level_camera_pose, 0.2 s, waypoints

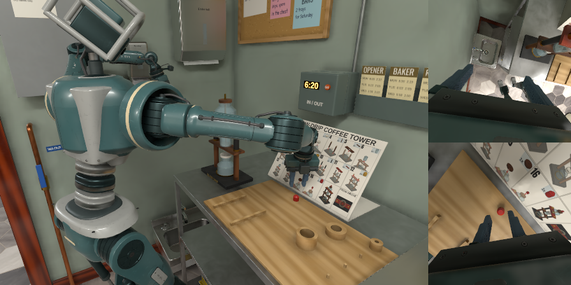R 307 479 869, 0 98 21, 100 0 -1, 36. L -237 219 1282, 29 95 8, 50 -8 -86, 110. Base. Camera 566, -1 33 94, 100 2 0
R577620467500598521600500499036 L441555571529595508550492414110 B500500500

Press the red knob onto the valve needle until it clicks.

R577622467501598521600500498036
